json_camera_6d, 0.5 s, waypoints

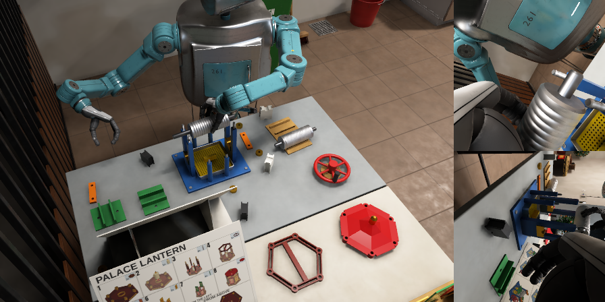R -449 -35 1476, 12 99 0, 99 -12 11, 42, tips 15 19 124, 21 75 125, 4 75 126. L -62 -97 1411, -32 71 62, 41 70 -59, 48, tips 16 -15 125, 21 -78 125, 4 -79 126. Base. Camera 1246, 0 -65 -76
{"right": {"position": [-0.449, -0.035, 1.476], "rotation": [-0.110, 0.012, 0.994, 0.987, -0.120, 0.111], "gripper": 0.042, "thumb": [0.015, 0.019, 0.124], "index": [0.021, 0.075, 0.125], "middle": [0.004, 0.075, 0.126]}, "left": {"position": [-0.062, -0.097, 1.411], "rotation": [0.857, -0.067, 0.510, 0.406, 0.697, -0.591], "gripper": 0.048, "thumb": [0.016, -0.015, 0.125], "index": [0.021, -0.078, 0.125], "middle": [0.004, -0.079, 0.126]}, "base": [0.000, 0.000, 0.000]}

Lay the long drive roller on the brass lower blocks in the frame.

{"right": {"position": [-0.449, -0.036, 1.476], "rotation": [-0.110, 0.012, 0.994, 0.987, -0.119, 0.111], "gripper": 0.041, "thumb": [0.015, 0.018, 0.124], "index": [0.021, 0.075, 0.125], "middle": [0.004, 0.075, 0.126]}, "left": {"position": [-0.062, -0.070, 1.445], "rotation": [0.838, -0.065, 0.542, 0.430, 0.690, -0.582], "gripper": 0.033, "thumb": [0.020, -0.061, 0.107], "index": [0.021, -0.047, 0.116], "middle": [0.004, -0.061, 0.120]}, "base": [0.000, 0.000, 0.000]}
